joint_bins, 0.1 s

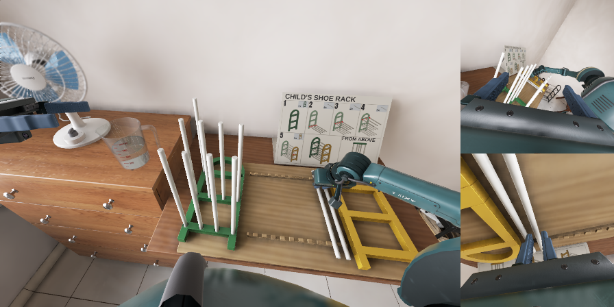R joints 18 67 -37 105 -136 63 -127, 454 -413 51, 40 -13 -91, 30 95 -1, 17. L joints 37 39 1 93 -57 89 -33, 462 224 410, 6 -100 -7, -95 -8 29, 110. Torso joints 487. Base. Camera 111 -15 582, 73 -14 -67, -19 -98 0

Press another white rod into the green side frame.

127 126 127 125 126 125 128 40 128 128 128 128 128 128 128 255 128 128 128 128
